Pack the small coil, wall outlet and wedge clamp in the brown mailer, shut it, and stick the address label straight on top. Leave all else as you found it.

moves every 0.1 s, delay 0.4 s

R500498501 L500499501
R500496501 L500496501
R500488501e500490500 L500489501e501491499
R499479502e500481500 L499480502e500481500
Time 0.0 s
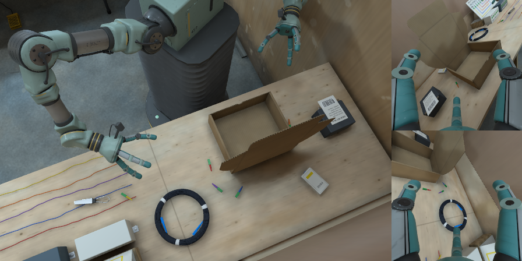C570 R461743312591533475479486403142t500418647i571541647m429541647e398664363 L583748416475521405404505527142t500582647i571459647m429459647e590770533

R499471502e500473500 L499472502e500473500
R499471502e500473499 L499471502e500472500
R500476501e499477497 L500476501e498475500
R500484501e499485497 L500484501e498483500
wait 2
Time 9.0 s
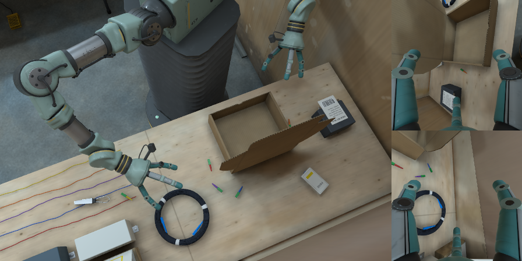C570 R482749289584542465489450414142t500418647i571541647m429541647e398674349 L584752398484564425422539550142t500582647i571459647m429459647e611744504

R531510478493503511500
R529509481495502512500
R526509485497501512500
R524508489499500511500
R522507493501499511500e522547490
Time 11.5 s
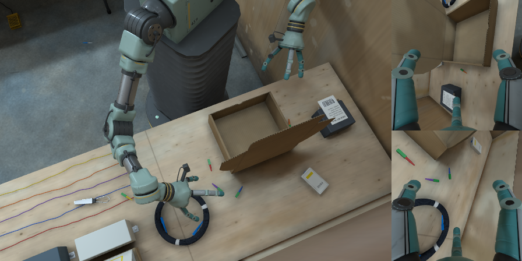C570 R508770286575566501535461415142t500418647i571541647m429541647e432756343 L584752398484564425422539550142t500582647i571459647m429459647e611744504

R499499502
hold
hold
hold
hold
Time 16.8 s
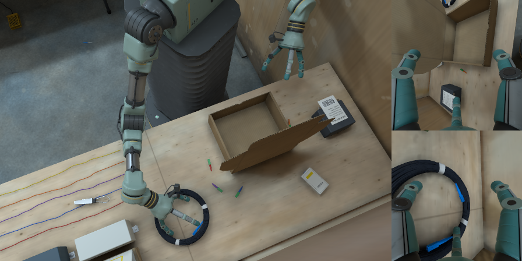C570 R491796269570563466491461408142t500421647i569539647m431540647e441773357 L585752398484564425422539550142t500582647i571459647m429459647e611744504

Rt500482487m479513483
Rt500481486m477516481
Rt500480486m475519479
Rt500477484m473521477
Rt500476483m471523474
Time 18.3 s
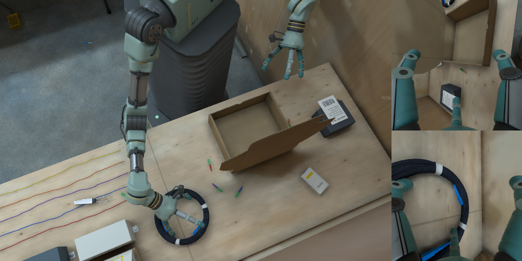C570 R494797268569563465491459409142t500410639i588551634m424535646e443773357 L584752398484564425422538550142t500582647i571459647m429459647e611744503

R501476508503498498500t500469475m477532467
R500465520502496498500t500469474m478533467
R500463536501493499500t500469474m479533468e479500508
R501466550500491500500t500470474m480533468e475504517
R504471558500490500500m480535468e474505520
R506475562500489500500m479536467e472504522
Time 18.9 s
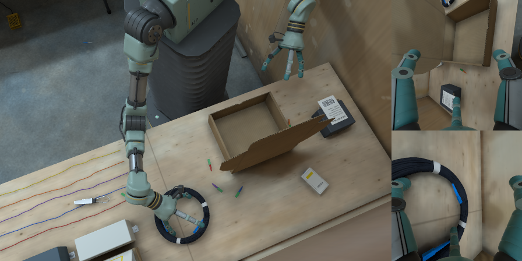C570 R494793268570563467491461408142t500406638i588551634m427533648e440772356 L584752398484565425422538550142t500582647i571459647m429459647e611744503

R508477563500489500500t500474477m479537467e473502520
R511478563500488500500m479537468e475500517
R514479563500487500500t500475478m479538467e478498513
R517479562501486499500t500476479m478536468e482497509
R521480561501485499500t500477480m479537468e487495504
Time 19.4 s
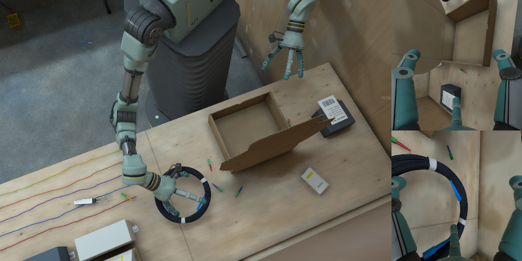C570 R495781290574563476503461408142t500401635i588551634m432531651e429774365 L584752398484565425422538550142t500582647i571459647m429459647e611744503

R527481558501484499500m479537468e494495497
R533482555500484500500t500477480m479537467e502495491
R539484551500485500500m479537467e511496484
R545485547500486500500m479537467e521498480
R550488541500488500500m479537467e531501478
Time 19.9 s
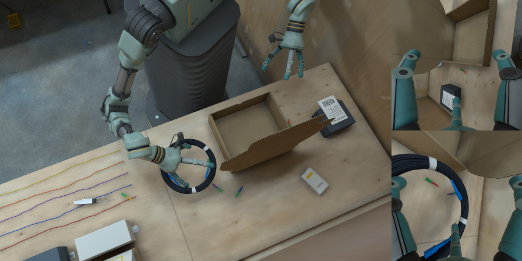C570 R503773317577563490520461410142t500402635i588551634m435533652e421773370 L584752398484565425422538550142t500582647i571459647m429459647e611744503

R553491537500490500500m478536467e541504479
R556494532500493500500t500473478m477534467e549507483
R559497529m477534467e556510489
R560499526m477534467e561512496
R561502525500501500500t500473477m477535467e564513505
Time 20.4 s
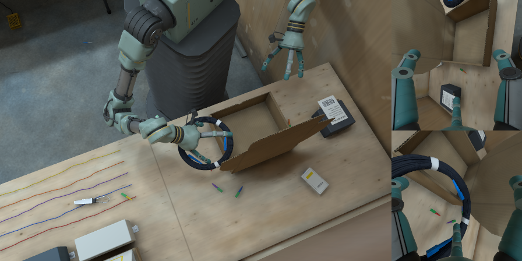C570 R519768336578563505537461415142t500405637i588551634m437537652e427773364 L584752398484565425422538550142t500582647i571459647m429459647e611744503

R561504524500504500500m477535467e565514513
R558505522500506500500t500473476m476534467e562513519
R552506520500506500500t500473476m476534467e556512523
R539504515500505500500t500472476m476534467
R522502509t500472475m476534467
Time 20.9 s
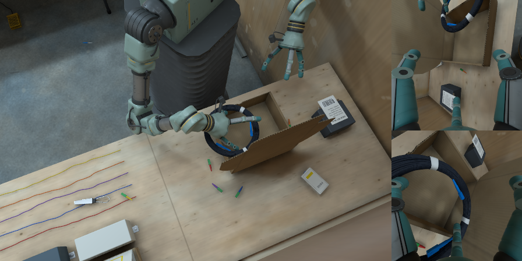C570 R545767348577563509541461418142t500404637i588551634m438537652e450777361 L584752398484565425422538550142t500582647i571459647m429459647e611744503

R507499503500502500500m476534467
Rm476534467
Rm476535467
Rm476535467
Rt500473477m476535467
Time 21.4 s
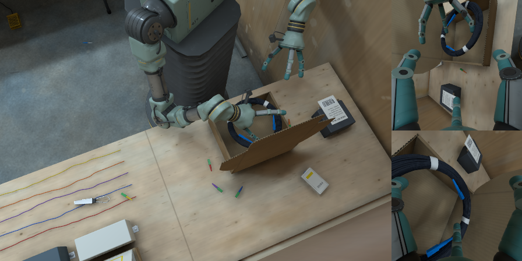C570 R566770355577563504535461415142t500404636i588551634m438536652e471782369 L585752398484564425422538550142t500582647i571459647m429459647e611744503

Rm476534467
Rt500474478m475534467
Rm475535466
Rm475535467
Rt500474478m475535467
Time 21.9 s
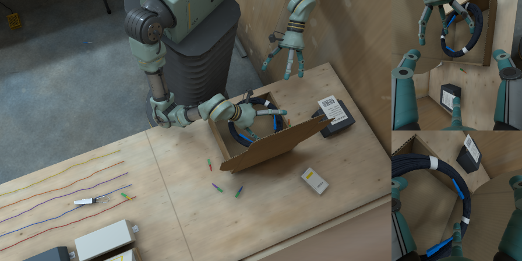C570 R566770355578563503535462414142t500403635i588551634m439536652e472782369 L585752398484564425422538550142t500582647i571459647m429459647e611744503

Rm475534467
Rm475534467
Rt500473477m475534467
R499499501m475534467
R500507498m475534467
R502518495m475534467
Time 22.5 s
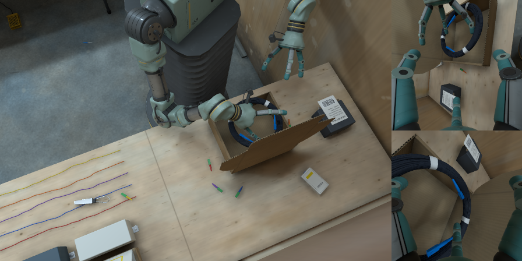C570 R566770355578563503535462414142t500403636i588551634m439536652e472782369 L585752398484564425422538550142t500582647i571459647m429459647e611744503

R503530492t500474477m475534467
R503538492m475534467e495511524
R502540493t500475477m475534467
R501539495m475534467
R500532497m475534467
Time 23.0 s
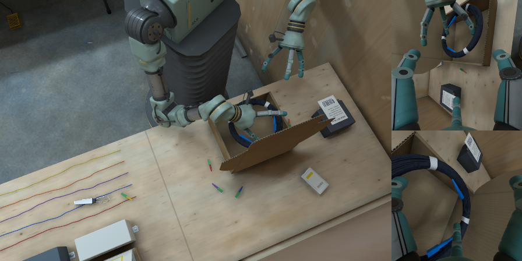C570 R566773355578563503535462414142t500403637i588551634m439536652e471783370 L585752398484564425422538550142t500582647i571459647m429459647e611744503

R500526499m475533467
R499520499t500473477m475533467
R499516499m475533467
R499511500t500472476m475533467
Rm475533467
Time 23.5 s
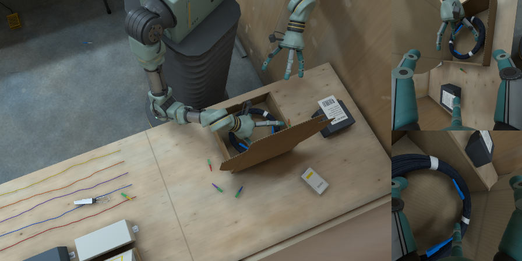C570 R568791352578563504535462415142t500404636i588551634m438536652e468787381 L585752398484564425422538550142t500582647i571459647m429459647e611744503

Rt500472475m475533467
Rt500479485i499499501m481527477
Rt500501504i492495507m494508492
Rt500510508i490494508m494504494
Rt500517510i491495507m494503498
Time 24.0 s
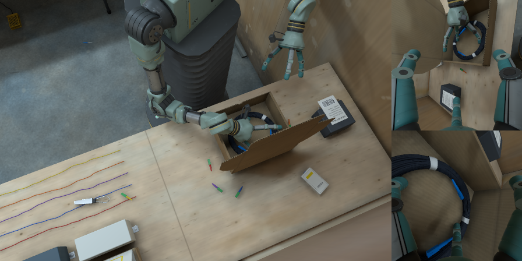C570 R568797351578563503535461414142t500403636i588551634m438536652e467788383 L585752398484564425422538550142t500582647i571459647m429459647e611744503

Rt500517507i488493508
Rt500512504i489494506
Rt500507501i489494504
Rt500501501i493496503m509495503
Rt500512504i478487506m525486504
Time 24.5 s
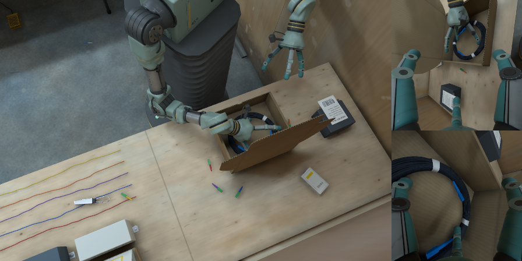C570 R568797352578563503535462414142t500414644i579545642m435538646e467788383 L585752398484564425422538550142t500582647i571459647m429459647e611744503

Rt500527505i462478504m538478501
Rt500524504i468481503m529483500
Rt500490496i514508495m479512496
hold
hold
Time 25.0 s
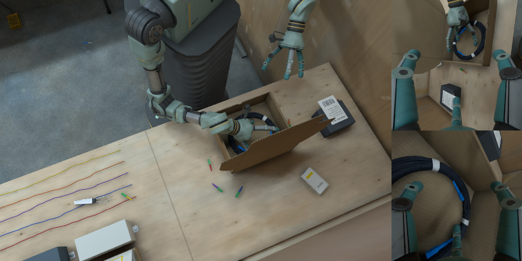C570 R568797351578563503535462414117t500428649i559534650m449530650e467788383 L585752398484564425422538550142t500582647i571459647m429459647e611744503

hold
Rt500497500
Rm498501500
Rt500499500
Rt500501500
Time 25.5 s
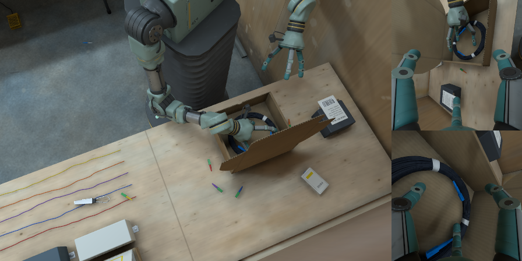C570 R568797352578563503535462414131t500425647i563536647m437537647e467788383 L585752398484564425422538550142t500582647i571459647m429459647e611744503

R498499499
hold
hold
hold
R495488499e502499497
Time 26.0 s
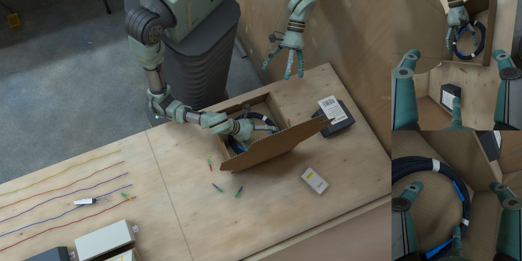C570 R568797352578563503535462414136t500424647i565537647m434538647e467788383 L585752398484564425422538550142t500582647i571459647m429459647e611744503

R491475499
R488460499
R487453499500499500500
R487446498500498500500e502484462
R488442496e505478455
R489440495500498501500e507473451
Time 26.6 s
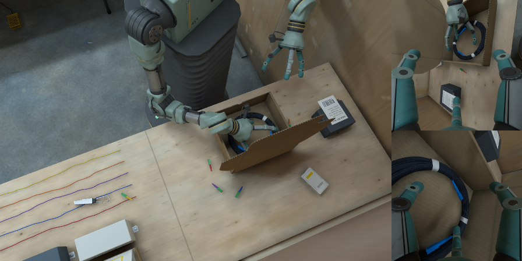C570 R566792351578563503535462414136t500424647i565537647m434538647e466787380 L585752398484564425422538550142t500582647i571459647m429459647e611744503

R490442495500498501500e506469449
R491449496e505469454
R492460498500498500500e503473464
R495475499
R497487500500499500500
